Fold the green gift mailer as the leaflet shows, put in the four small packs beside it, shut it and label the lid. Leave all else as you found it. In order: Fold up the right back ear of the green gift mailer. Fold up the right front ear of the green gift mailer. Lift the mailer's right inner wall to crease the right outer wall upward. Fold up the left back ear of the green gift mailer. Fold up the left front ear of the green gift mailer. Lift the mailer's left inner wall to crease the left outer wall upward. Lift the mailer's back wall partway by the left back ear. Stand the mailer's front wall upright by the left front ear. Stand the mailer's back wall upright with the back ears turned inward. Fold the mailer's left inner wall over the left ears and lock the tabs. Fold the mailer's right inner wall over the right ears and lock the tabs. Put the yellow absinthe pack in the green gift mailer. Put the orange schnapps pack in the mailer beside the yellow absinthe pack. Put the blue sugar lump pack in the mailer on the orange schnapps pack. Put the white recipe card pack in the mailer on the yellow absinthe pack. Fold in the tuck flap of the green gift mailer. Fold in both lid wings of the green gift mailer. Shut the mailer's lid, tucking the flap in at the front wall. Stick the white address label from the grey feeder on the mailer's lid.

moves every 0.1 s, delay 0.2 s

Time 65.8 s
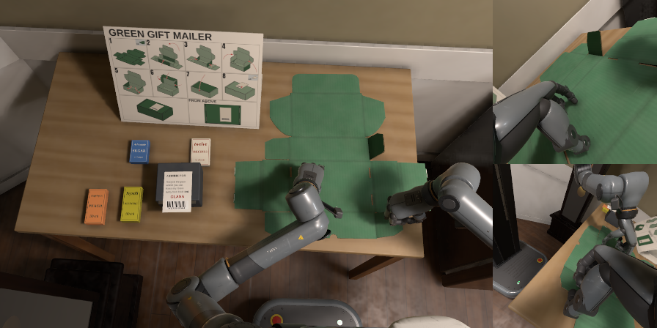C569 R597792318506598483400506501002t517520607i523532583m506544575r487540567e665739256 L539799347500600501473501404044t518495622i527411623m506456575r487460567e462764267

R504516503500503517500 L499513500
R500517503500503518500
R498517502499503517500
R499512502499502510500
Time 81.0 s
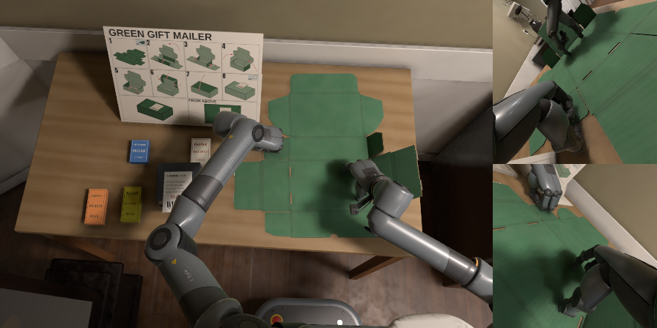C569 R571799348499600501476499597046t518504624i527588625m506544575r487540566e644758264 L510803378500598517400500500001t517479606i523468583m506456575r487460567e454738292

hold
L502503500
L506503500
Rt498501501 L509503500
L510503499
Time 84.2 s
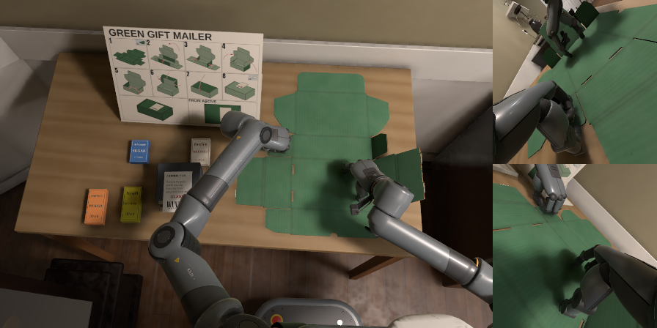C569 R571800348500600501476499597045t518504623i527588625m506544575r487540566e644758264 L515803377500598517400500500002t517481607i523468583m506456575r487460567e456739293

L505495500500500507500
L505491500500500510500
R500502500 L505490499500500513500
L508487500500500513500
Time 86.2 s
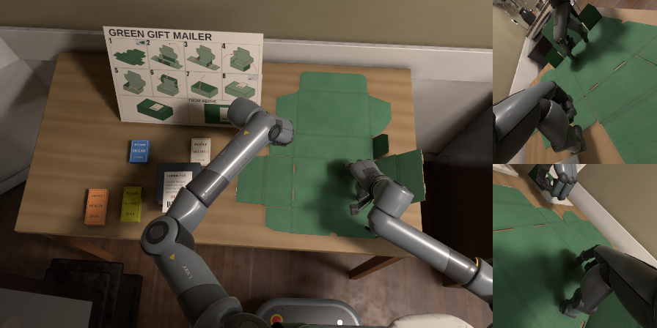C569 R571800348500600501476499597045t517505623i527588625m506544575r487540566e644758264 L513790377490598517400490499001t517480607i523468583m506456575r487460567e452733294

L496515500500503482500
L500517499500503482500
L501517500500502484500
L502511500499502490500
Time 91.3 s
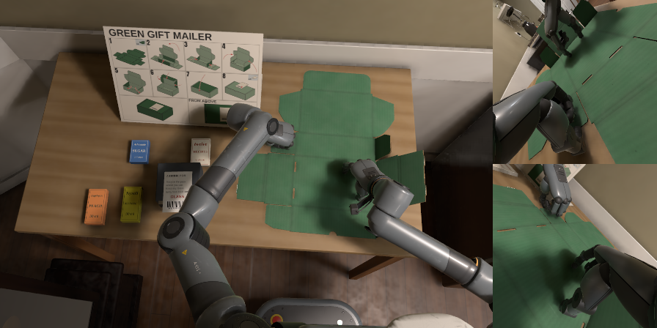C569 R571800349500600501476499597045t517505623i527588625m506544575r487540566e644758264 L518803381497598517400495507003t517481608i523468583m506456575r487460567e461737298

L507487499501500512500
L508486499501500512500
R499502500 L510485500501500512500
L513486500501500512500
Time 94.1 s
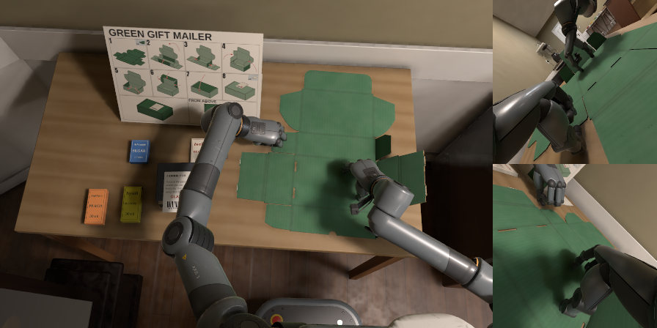C569 R571800349500600501476499597044t517505623i527588625m506544575r487540566e644758264 L515800381533593514406531512001t517480608i523468583m506456575r487460567e463740296

L503500505502499516500
L503502504501499514500
Rt501502500 L502505503501499511500
L502509502501499506500
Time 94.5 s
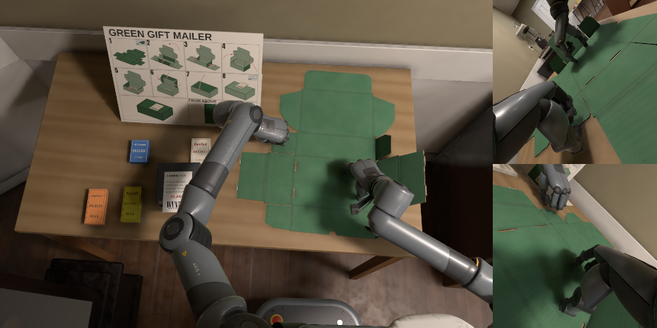C569 R571799348500600501476499597044t517506624i527588625m506544575r487540566e644758264 L515800382510598517401508511001t517480608i523468583m506456575r487460567e462737298

L501512501
L500509500
Rt500502500
Rt500501500
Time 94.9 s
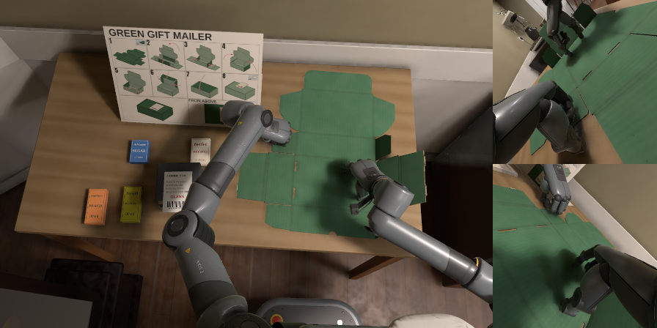C569 R571799348500600501476499597044t517506624i527588625m506544575r487540566e644758264 L516803383502598518400500510001t517480607i523468583m506456575r487460567e463737299

L500504500499500500500
hold
hold
L503503499
L506502499e500498501
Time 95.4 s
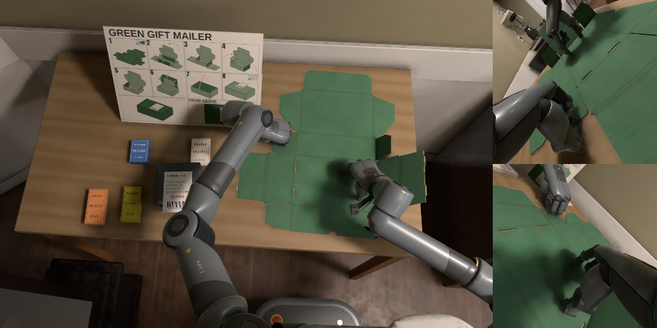C569 R571799348500600501476499597044t517506624i527588625m506544575r487540566e644758264 L516803383501598517400500510001t517479607i523468583m506456575r487460567e463737299

Rt501500499 L510502499
L511502499
Rt501500500 L509502499
hold
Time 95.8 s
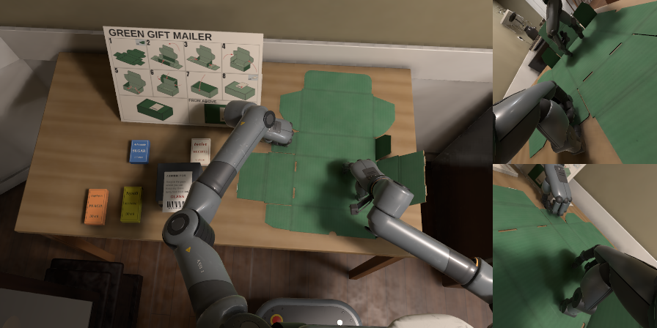C569 R571800348500600501476499597044t517505623i527588625m506544575r487540566e644758264 L517803383501598517400500510001t517480607i523468583m506456575r487460567e464736299

hold
Rt501502500
hold
L503503499
L505503499
Rt501503501
hold
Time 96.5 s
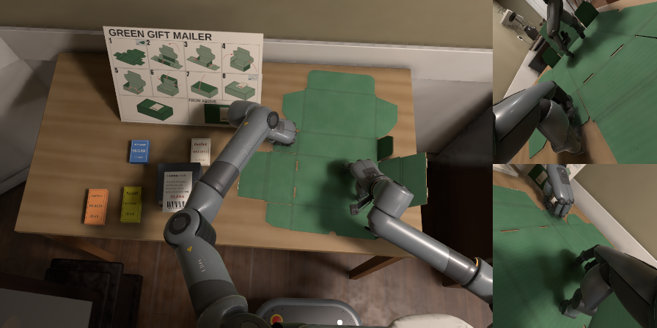C569 R571800348500600501476499597045t517505623i527588625m506544575r487540566e644758264 L519803383501598517400500509002t517481607i523468583m506456575r487460567e464737300

hold
hold
L504503499
L505503499
hold
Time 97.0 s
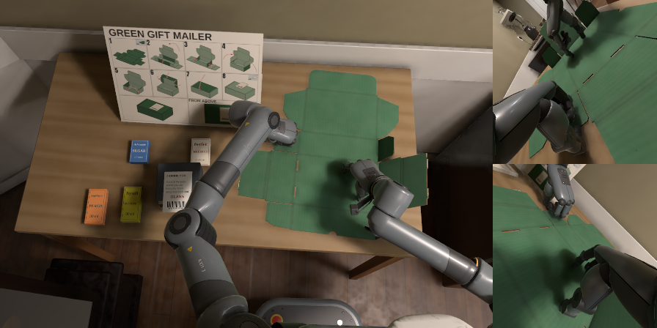C569 R571800348500600501476499597045t517505623i527588625m506544575r487540566e644758264 L520803383501598517400500509002t517481607i523468583m506456575r487460567e464737300

hold
Rt502503500
hold
Rt502504500 L503503499
L504503499
L505503499
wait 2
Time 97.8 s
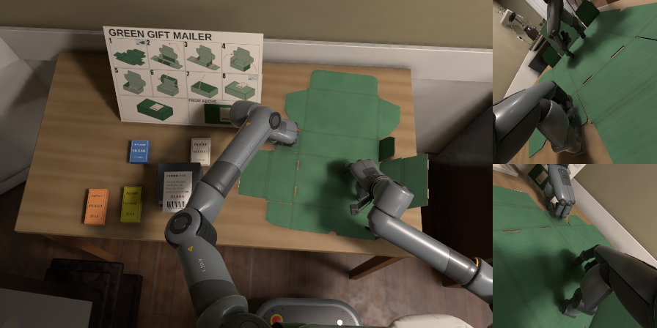C569 R571800348500600501476499597045t517505623i527588625m506544575r487540566e644758264 L521803383501598517400500509002t517481608i523468583m506456575r487460567e465737300

hold
L504502499500501501500
L505500499500501502500
L505498499500500504500
Rt502504501 L505495499501500507500
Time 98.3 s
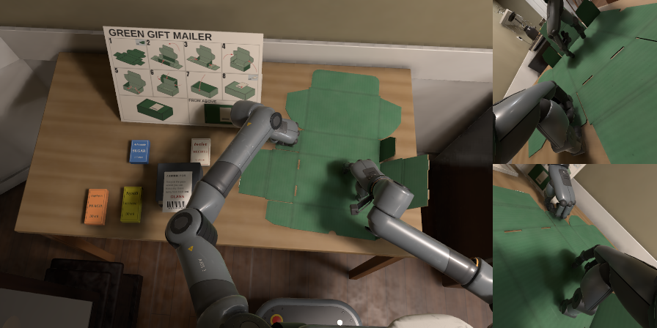C569 R571800348500600501476499597044t517505623i527588625m506544575r487540566e644758264 L521803383500598518400499510002t517481608i523468583m506456575r487460567e465737300

L505492499501500510500
L505490499501500512500
L506488499501500513500
L507486499501500512500
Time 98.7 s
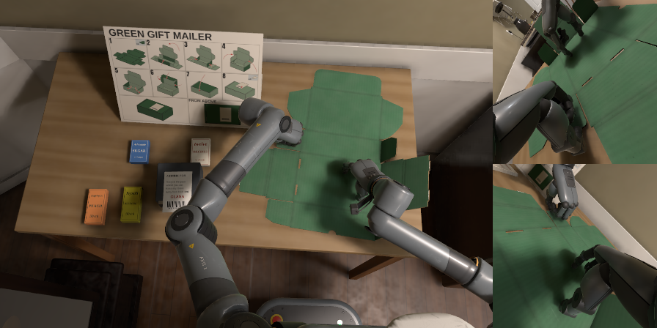C569 R571800349500600501476499597044t517505624i527588625m506544575r487540566e644758264 L522801382491598518401489510002t517480608i523468583m506456575r487460567e465735301

R499502501 L509486499501500511500
L512487500501500511500
Rt502503500 L516489499501500512500
Rt502503500 L517490499501500511500
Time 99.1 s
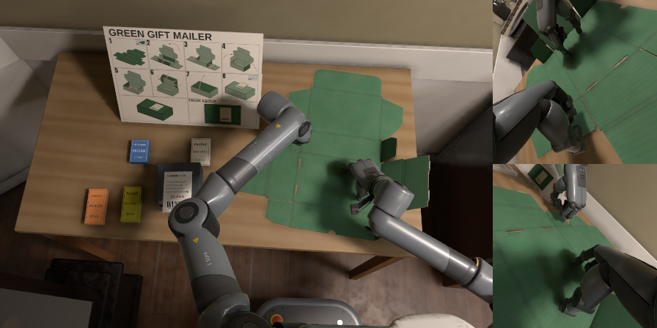C569 R571800349500600501476499597044t517505624i527588625m506544575r487540566e644758264 L525795382473594520405471509001t517480608i523468583m506456575r487460567e467731304

R500502500 L512494499501500508500
L506497500
L492497501499499495500
L479494503499499487500
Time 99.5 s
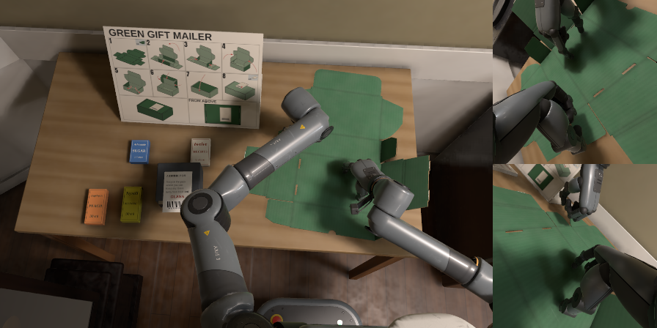C569 R571800349500600501476499597044t517505624i527588625m506544575r487540566e644758264 L531791382459589521410457509001t517480608i523468583m506456575r487460567e474728308

Rt501503500 L472494503499498482500
L473496503498498481500e472502487
R500502500 L478501503498500482500
L483506503498502483500
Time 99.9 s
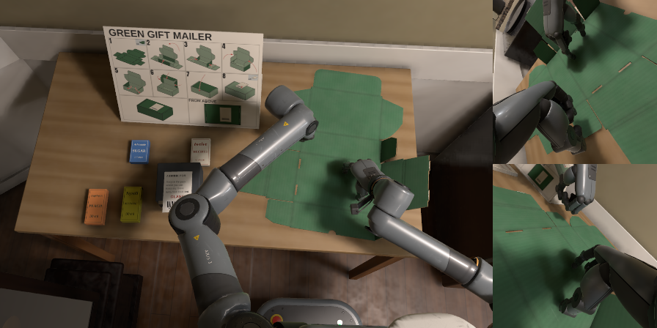C569 R571800349500600501476499597044t517505623i527588625m506544575r487540566e644758264 L525789382473594520405471507001t517480608i523468583m506456575r487460567e466729304

L486510502498502482500
L488512501498503482500
L492514500498503483500
L496515500498503483500
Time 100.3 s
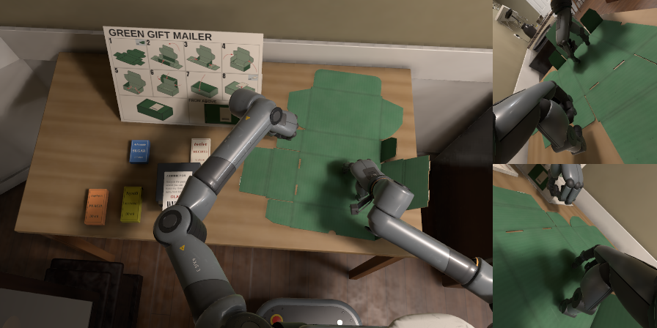C569 R571800349500600501476499597044t517505623i527588625m506544575r487540566e644758264 L517791383499598518400497510001t517480608i523468583m506456575r487460567e459732300

L499517500498503482500
L501517500498503483500
L502511499499502490500
hold
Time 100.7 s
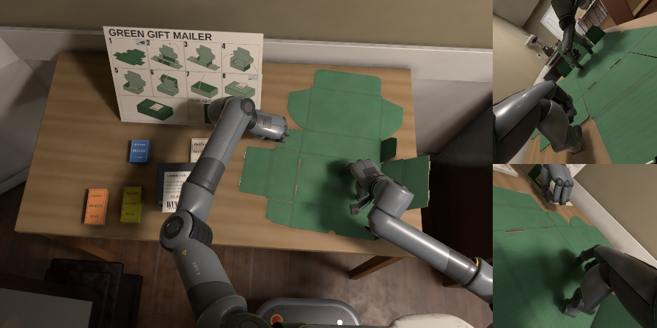C569 R571800348500600501476499597044t517505623i527588625m506544575r487540566e644758264 L516797383526596515404524514001t517480608i523468583m506456575r487460567e463737299

L500501500
hold
hold
R500506500 L503501501500500507500
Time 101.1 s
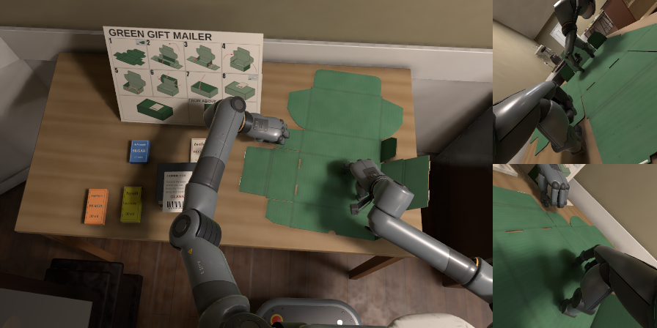C569 R571800348500600501476499597044t517505623i527588625m506544575r487540566e644758264 L517799382534593513407532516001t517480608i523468583m506456575r487460567e467738300

R500510500 L505502501501500515500
R500514500 L507503501501500518500
R501517499 L506505501501500517500
L505508502501501514500
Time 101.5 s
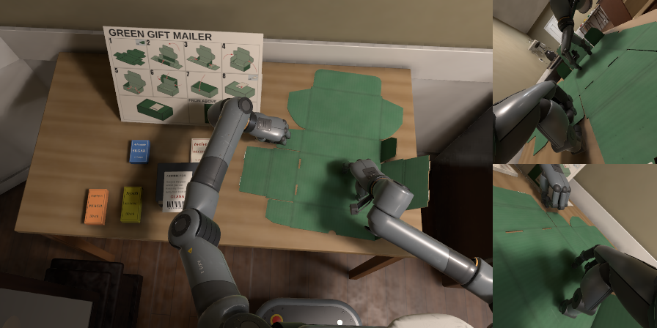C569 R571800349500600501476499597045t517504623i527588625m506544575r487540566e644758264 L518800383524596514404522516001t517480608i523468583m506456575r487460567e466737300

L504511502500501510500
R501517499t503505501 L503508502500500505500
L502504502
Rt503506501
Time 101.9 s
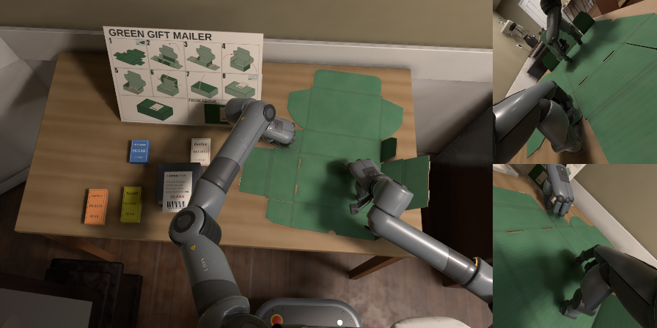C569 R570800349499600501475499597046t516504623i527588625m506544575r487540566e644758264 L519803382504599515401502517001t517480608i523468583m506456575r487460567e467736302

hold
Rt504507501i500501501
L503503502
L506502501
Rt504507501 L509502501
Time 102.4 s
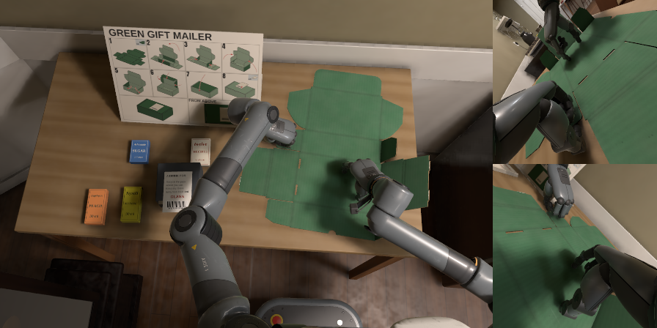C569 R570800349499600501475499597046t516504623i527588625m506544575r487540566e644758264 L519803382502599515401500516001t517480607i523468583m506456575r487460567e467736302

Rt504508501 L509502501e501498502
L506502501
R501518499
Rt505508501i500502499
